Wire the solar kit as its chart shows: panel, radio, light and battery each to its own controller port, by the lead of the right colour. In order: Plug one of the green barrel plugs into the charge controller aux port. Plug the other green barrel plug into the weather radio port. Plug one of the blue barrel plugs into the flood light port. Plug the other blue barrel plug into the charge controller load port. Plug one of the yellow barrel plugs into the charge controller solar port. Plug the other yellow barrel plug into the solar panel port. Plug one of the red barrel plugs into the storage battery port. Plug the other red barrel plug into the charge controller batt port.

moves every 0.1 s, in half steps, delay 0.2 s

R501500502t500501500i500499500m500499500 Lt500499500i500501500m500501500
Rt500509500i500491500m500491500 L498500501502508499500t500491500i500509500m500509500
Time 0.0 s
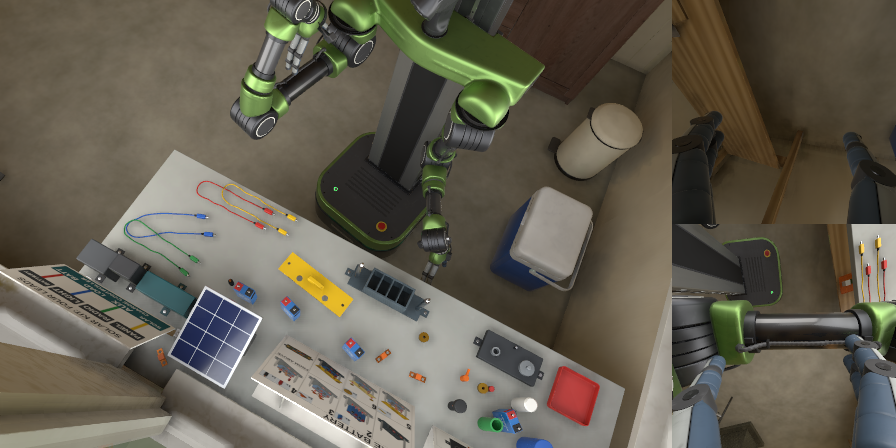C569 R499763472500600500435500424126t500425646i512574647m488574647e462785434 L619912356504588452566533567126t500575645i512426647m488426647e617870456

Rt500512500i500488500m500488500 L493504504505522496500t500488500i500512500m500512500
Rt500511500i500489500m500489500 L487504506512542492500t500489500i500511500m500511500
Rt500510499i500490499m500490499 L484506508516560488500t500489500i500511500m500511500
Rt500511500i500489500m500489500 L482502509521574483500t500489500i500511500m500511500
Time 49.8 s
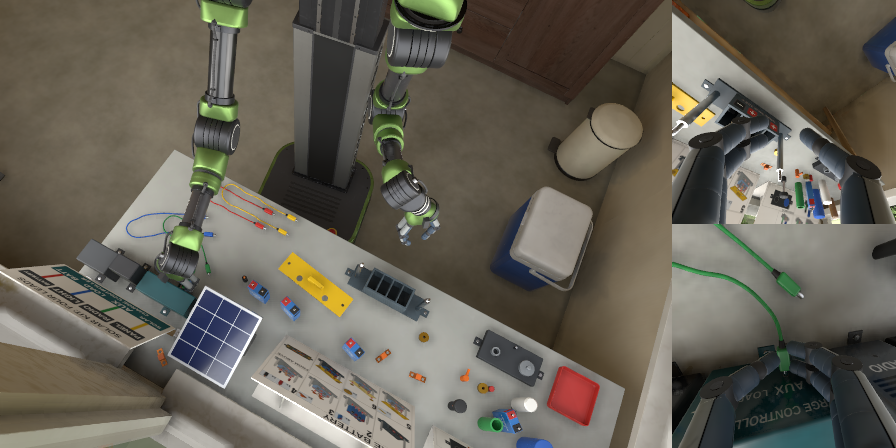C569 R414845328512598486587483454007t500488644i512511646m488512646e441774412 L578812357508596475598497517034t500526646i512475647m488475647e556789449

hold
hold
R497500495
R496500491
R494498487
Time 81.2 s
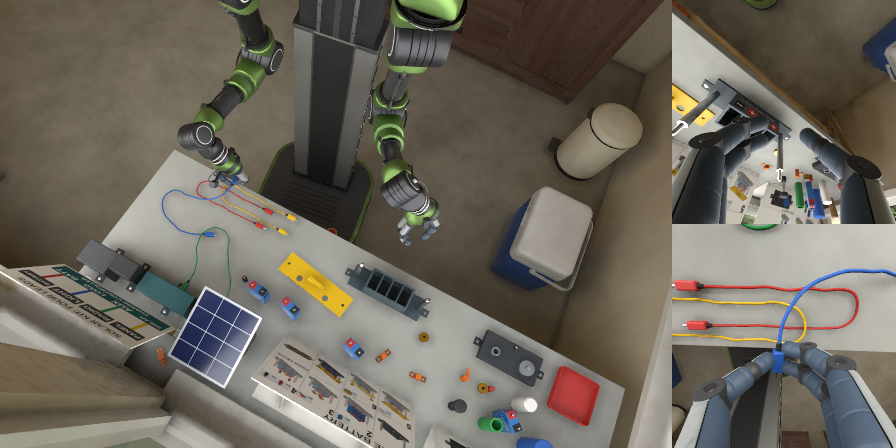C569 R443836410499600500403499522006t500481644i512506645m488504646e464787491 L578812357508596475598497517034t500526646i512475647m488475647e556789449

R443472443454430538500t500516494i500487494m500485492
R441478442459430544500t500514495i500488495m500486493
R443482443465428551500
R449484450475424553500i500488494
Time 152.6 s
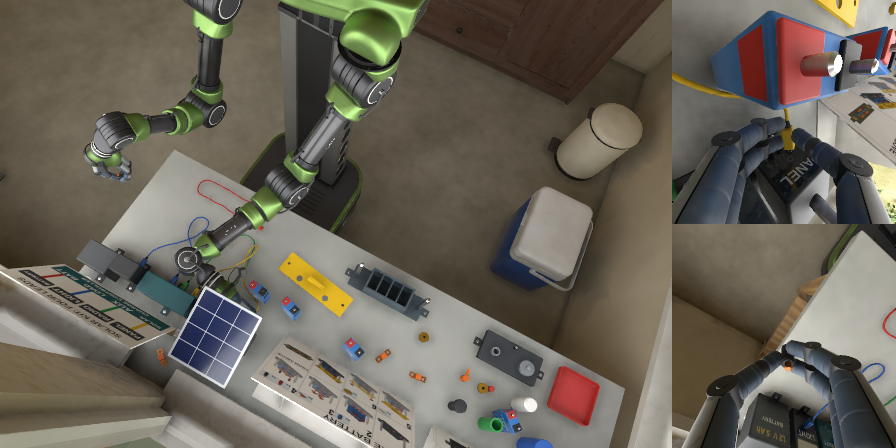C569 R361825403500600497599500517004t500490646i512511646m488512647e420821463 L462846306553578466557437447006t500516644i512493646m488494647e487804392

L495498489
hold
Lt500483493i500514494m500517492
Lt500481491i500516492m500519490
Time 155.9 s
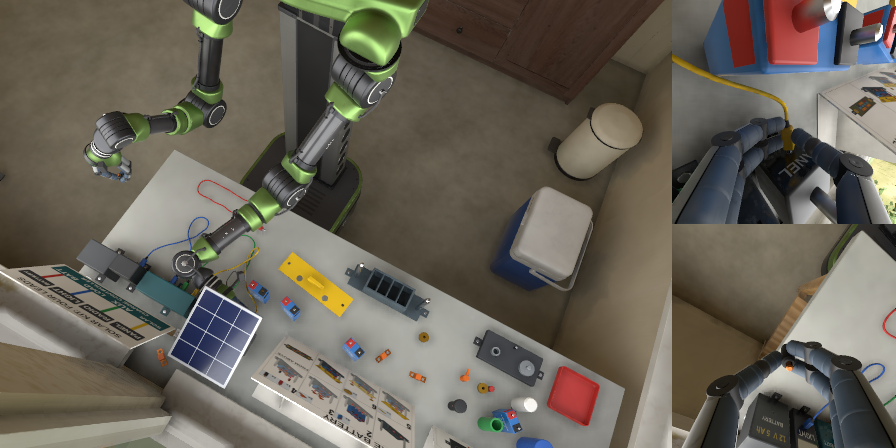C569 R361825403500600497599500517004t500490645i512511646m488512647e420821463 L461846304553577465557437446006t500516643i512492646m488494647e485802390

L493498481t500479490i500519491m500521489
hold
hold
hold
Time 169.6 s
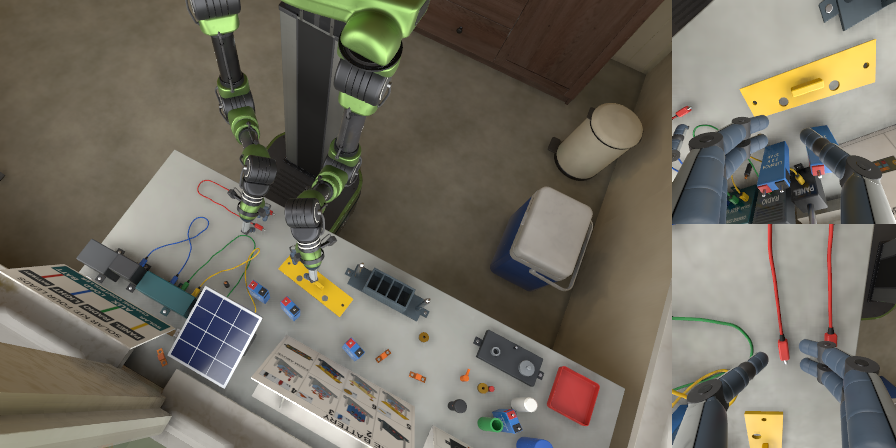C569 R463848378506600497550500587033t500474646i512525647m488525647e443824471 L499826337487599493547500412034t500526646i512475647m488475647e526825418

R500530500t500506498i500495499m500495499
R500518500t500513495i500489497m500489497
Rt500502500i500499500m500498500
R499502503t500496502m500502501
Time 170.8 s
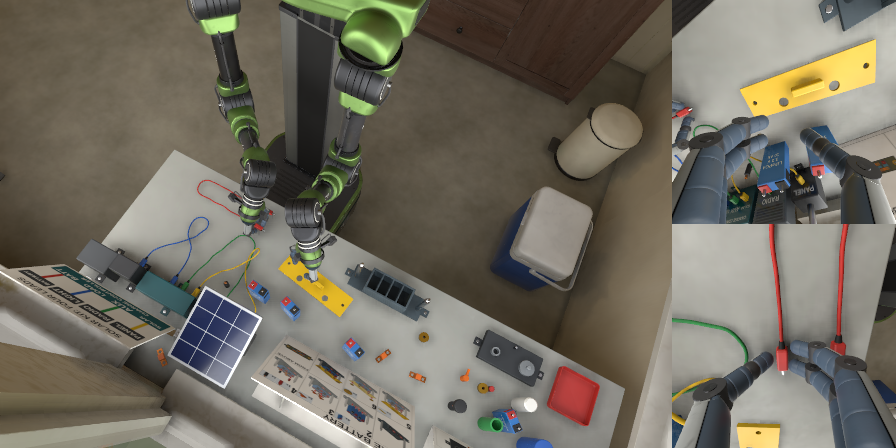C569 R463853378506600497547500588016t500480645i512515647m488510646e442824473 L499826337487599493547500412034t500526646i512475647m488475647e526825418

Ri500495500m500496500
Ri500495500m500496500
Ri500495500m500499500
Ri500495500
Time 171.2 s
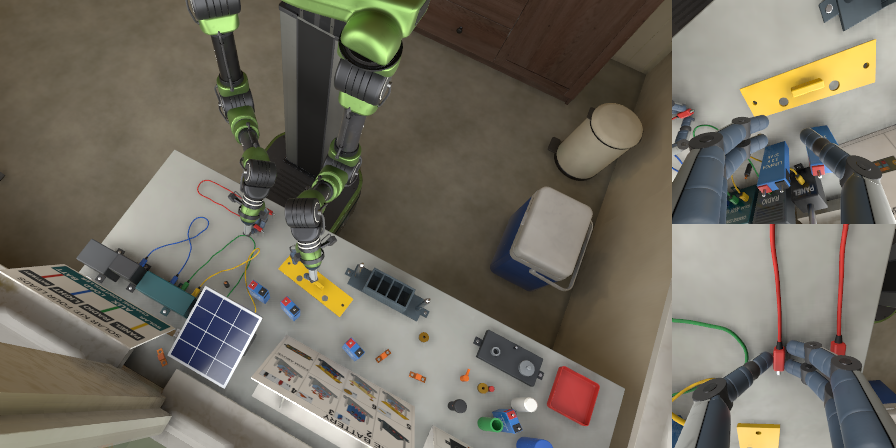C569 R463853378506600497547500588012t500479645i512510647m488506647e442824473 L499826337487599493547500412034t500526646i512475647m488475647e526825418

Ri500495500m500501500
Rt500505498i500497498m500495498
Rt500515494i500491495m500488494
Rt500523490i500484492m500482491
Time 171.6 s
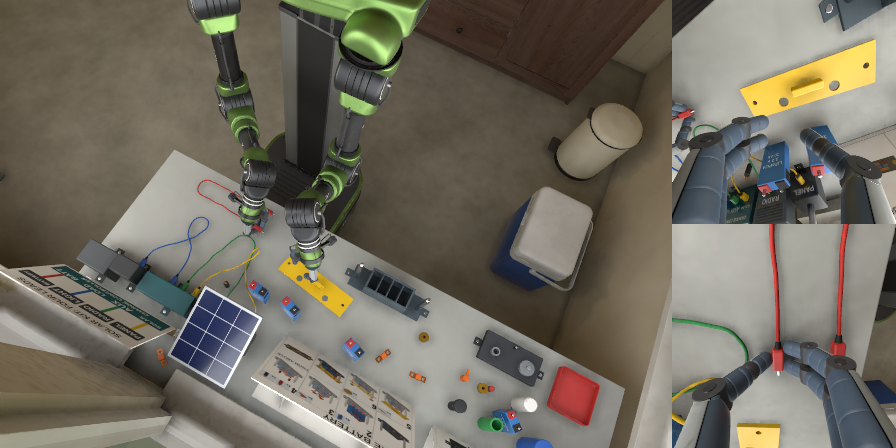C569 R463853378506600497547500588011t500479645i512508647m488506647e442824473 L499826337487599493547500412034t500526646i512475647m488475647e526825418

Rt500524489i500483491m500481490
hold
Rt500522490i500482491
hold
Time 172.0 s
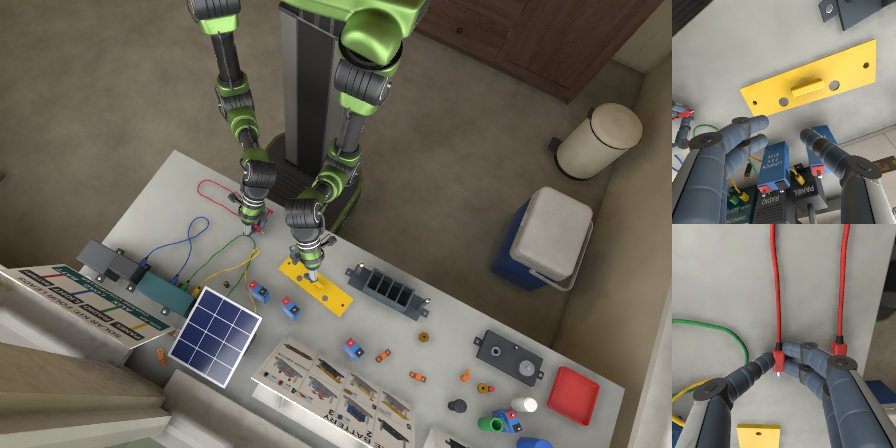C569 R463853378506600497547500588007t500482644i512507645m488505646e442824473 L499826337487599493547500412034t500526646i512475647m488475647e526825418

hold
R493476499498506501500
R480452492498514501500
R447434473497532499500t500519492i500484493m500483492
R412430452499548498500t500515495i500488495m500486494
R382438437499562498500
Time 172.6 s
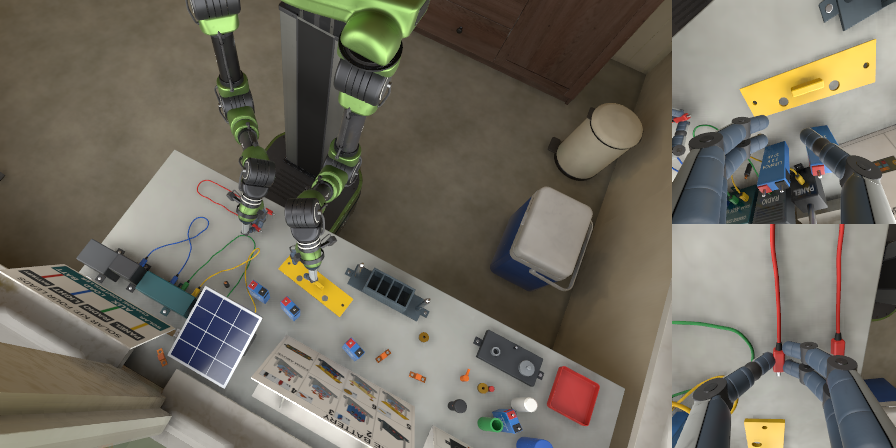C569 R460847376506600496553501585007t500482644i512507646m488505646e443824470 L499826337487599493547500412034t500526646i512475647m488475647e526825418

R365444430500568500500m500486493
R358448429500572500500t500516494i500487494m500485493
R353452432499572503500t500519492i500485493m500483491
R349458442499574503500t500521490i500483491m500482490
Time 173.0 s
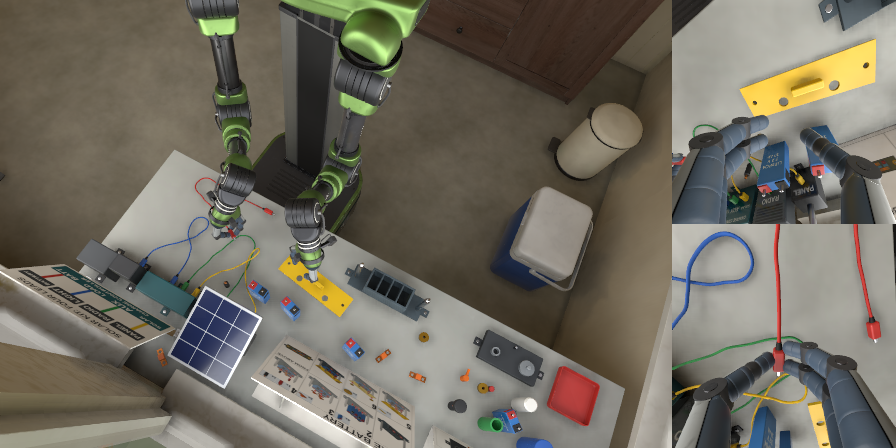C569 R440838365505600494580500560007t500482644i512507646m488505647e441820456 L499826337487599493547500412034t500526646i512475647m488475647e526825418

R343468457499572503500t500522490i500482491m500481490
R338484479498572501500
R335500499498572501500m500481489
R336516520498572501500t500519492i500484492m500482491
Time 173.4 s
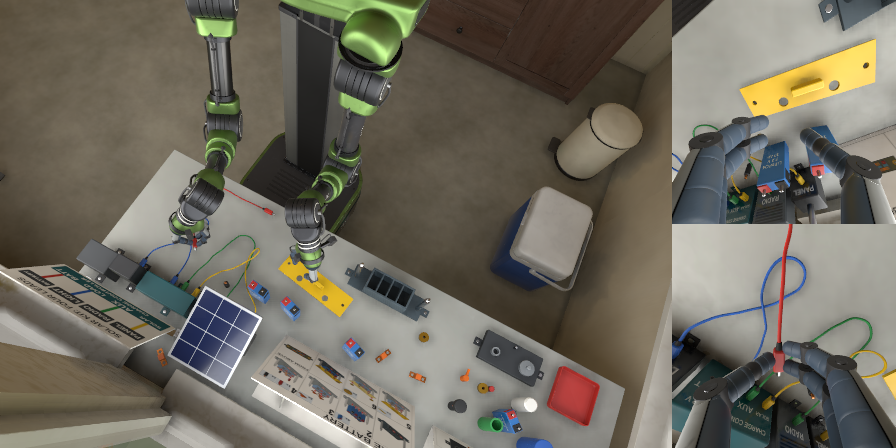C569 R414833356502600492597500523007t500482644i512507646m488505646e435814443 L499826337487599493547500412034t500526646i512475647m488475647e526825418

R340526536499572503500t500520491i500483491m500481490
R343530544499570503500t500521490i500482491
R350534544499566503500m500481489
R368536527499548503500t500519492i500484492m500482491
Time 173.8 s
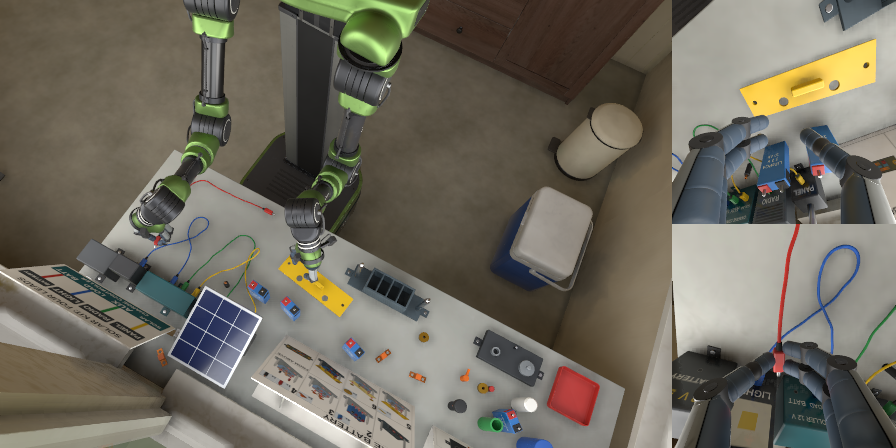C569 R388836360498600492598500482007t500482644i512507646m488505646e426812440 L499826337487599493547500412034t500526646i512475647m488475647e526825418

R390536507t500520491i500483491m500481490
R422534487t500521491i500482491
R450526475m500480489
R476516478
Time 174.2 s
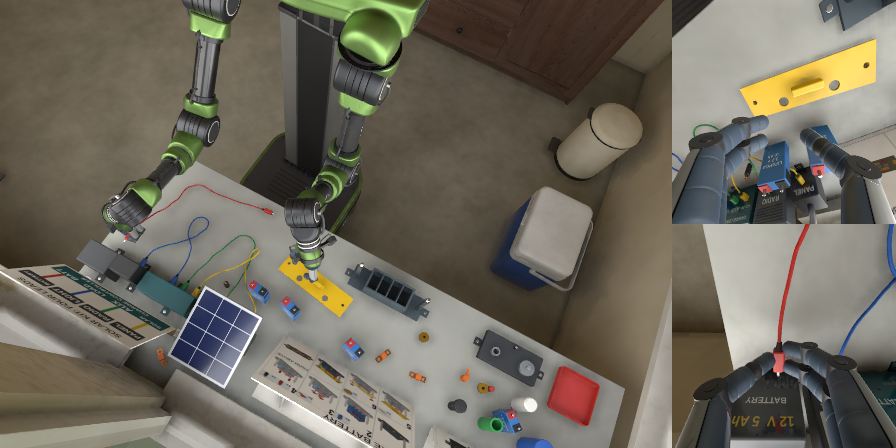C569 R368842362496600492593501462007t500482644i512507646m488505646e418809438 L499826337487599493547500412034t500526646i512475647m488475647e526825418

hold
Rt500516494i500486493m500484492
Rt500514495i500487494m500486493
hold
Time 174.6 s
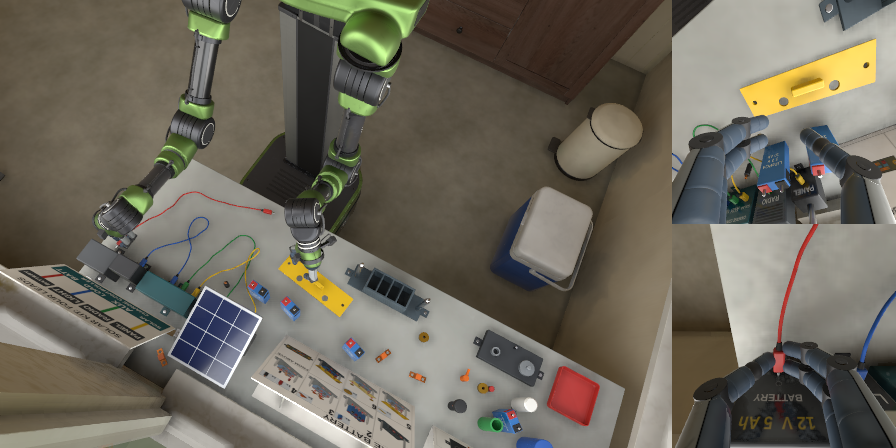C569 R365845359496600492593501462007t500482644i512507646m488505646e416807436 L499826337487599493547500412034t500526646i512475647m488475647e526825418

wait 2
R498500501
R496500497
R495500494
R495498489
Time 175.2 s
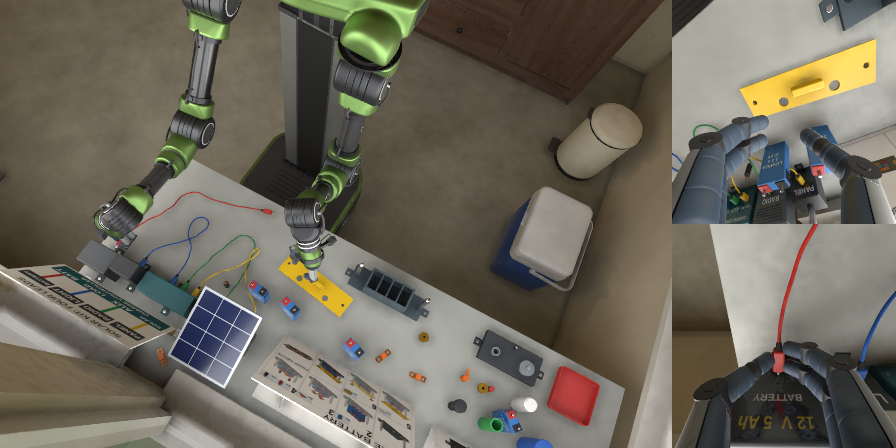C569 R365845359495600492593501462007t500482644i512507646m488505646e416807436 L499826337487599493547500412034t500526646i512475647m488475647e526825418

R495498489
R495498489
R493500490
R493500490498500501500
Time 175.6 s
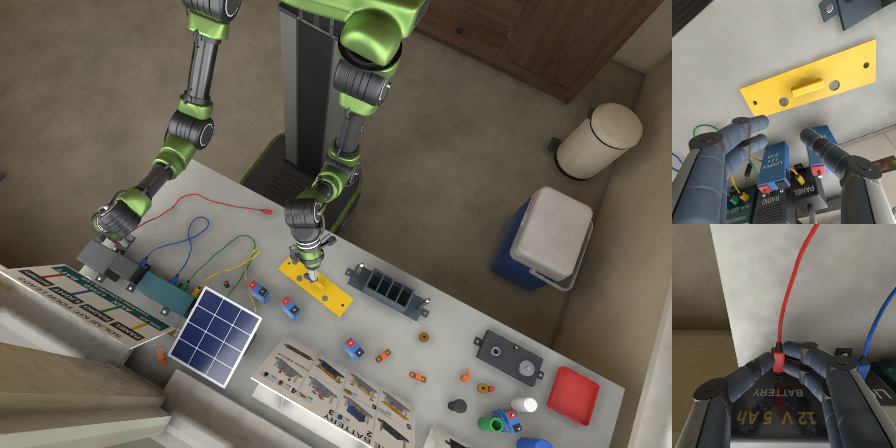C569 R364845357496600492593501462007t500482644i512507646m488505646e415805434 L499826337487599493547500412034t500526646i512475647m488475647e526825418

R493498490
R493498490t500516494m500484492
R492498488t500518493i500485493m500483491
R491498487t500520491i500483491m500481489
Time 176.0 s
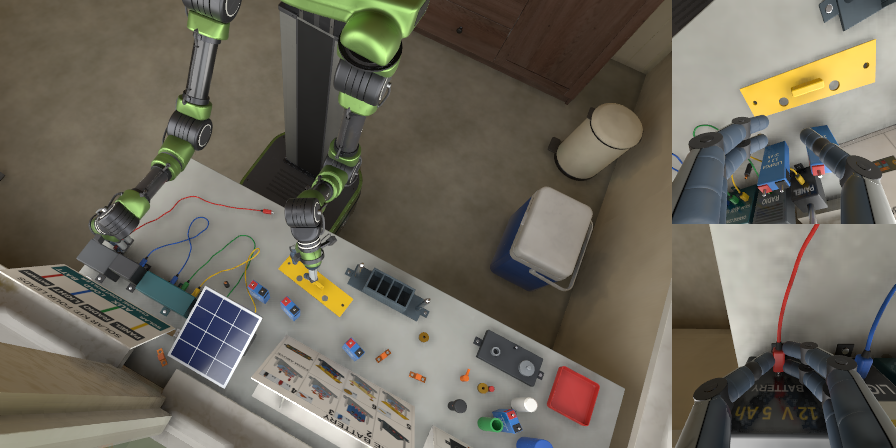C569 R363845356495600492593501462007t500482644i512507646m488505646e415804433 L499826337487599493547500412034t500526646i512475647m488475647e526825418

R490498485t500522490i500482491m500480489
R489498483
R489498481t500521491
R489500481
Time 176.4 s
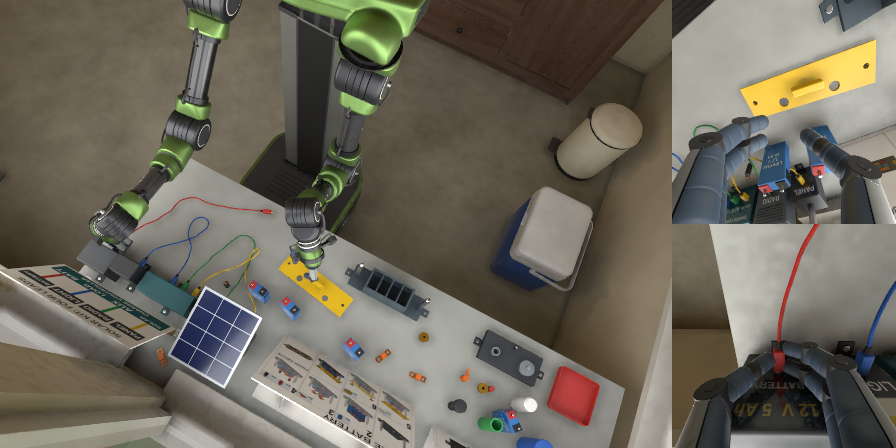C569 R362845354495600492593501462007t500482644i512507646m488505646e414803431 L499826337487599493547500412034t500526646i512475647m488475647e526825418

Rt500522490m500481490
R489500483
hold
hold
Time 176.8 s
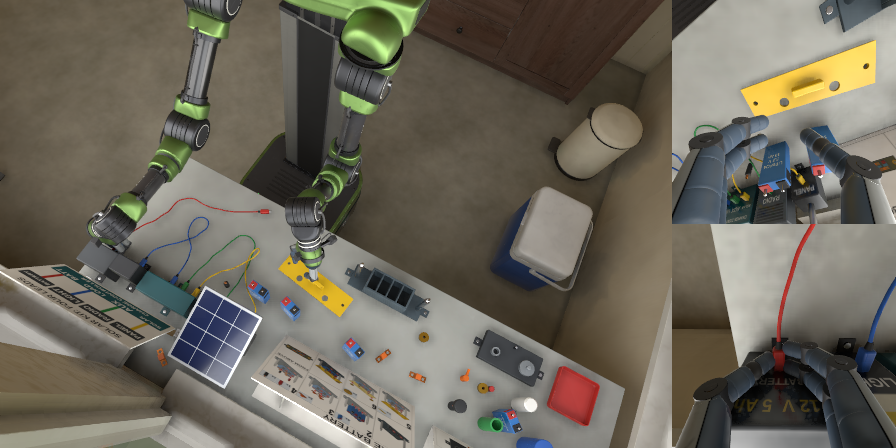C569 R362845354496600493593501462007t500482644i512507646m488505646e413801430 L499826337487599493547500412034t500526646i512475647m488475647e526825418

hold
R496500491
R499500498
R502500504
R504500507
hold
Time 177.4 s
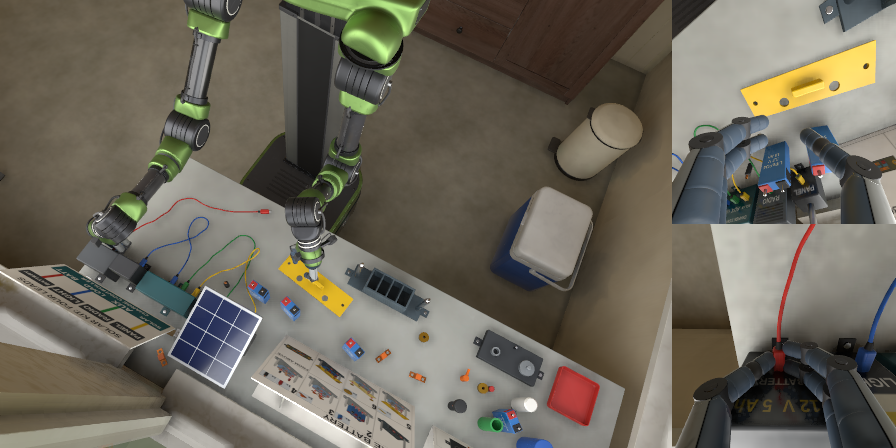C569 R362845354496600492593501462007t500482644i512507646m488505646e414802431 L499826337487599493547500412034t500526646i512475647m488475647e526825418

hold
hold
hold
Rt500517493i500487494m500485493
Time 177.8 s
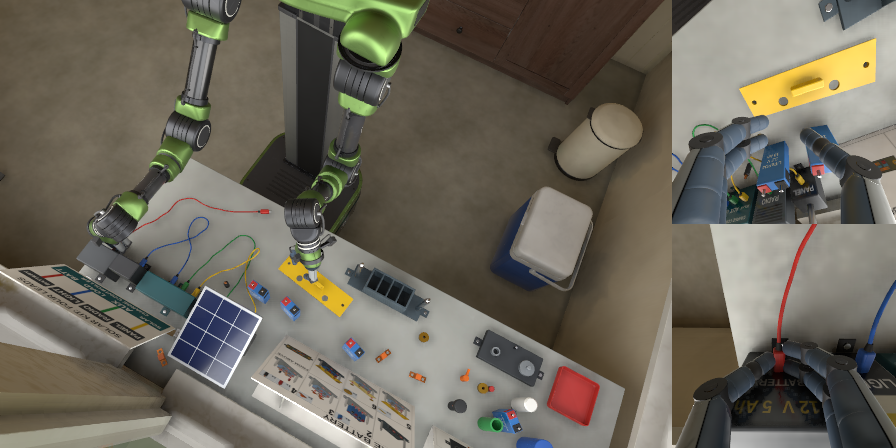C569 R362845354495600491593501462007t500482644i512507646m488505646e414803432 L499826337487599493547500412034t500526646i512475647m488475647e526825418

Rt500515494i500488494m500486493
Rt500519492i500485493m500484492
R501500502t500521491i500483492m500482491
R500498500t500522490i500483491m500481490
R499498498
R498498496t500520491i500484492m500483491
Rt500515494i500488494m500486493
